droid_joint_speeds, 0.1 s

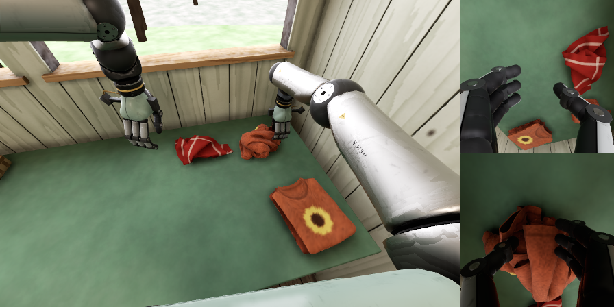R joints 94 8 -145 27 -63 49 -62, 723 -297 73, -1 0 -100, -100 -2 1, 50, tips 0 -35 145, 23 33 146, 0 33 146, -23 32 146. L joints 130 27 -123 98 -73 33 -45, 544 172 268, 0 0 -100, 94 -35 0, 45, tips 0 32 145, 23 -30 146, 0 -31 146, -23 -31 146. Torso joints 710. Base. Head -7 49. Camera 134 -9 633, 65 -8 -76, -12 -99 0

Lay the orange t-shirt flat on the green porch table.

[-0.10, -0.02, -0.06, -0.04, 0.13, 0.02, 0.05, 0.60, 0.000, 0.000, 0.000, 0.000, 0.000, 0.000, 0.000, 0.000, 0.000, 0.000, 0.000, 0.000, 0.00, 0.00, 0.00, 0.01, 0.00, 0.00, 0.00, 0.64, 0.000, 0.000, 0.000, 0.000, 0.000, 0.000, 0.000, 0.000, 0.000, 0.000, 0.000, 0.000, 0.000, 0.000, 0.000, 0.00, 0.00, 0.00]
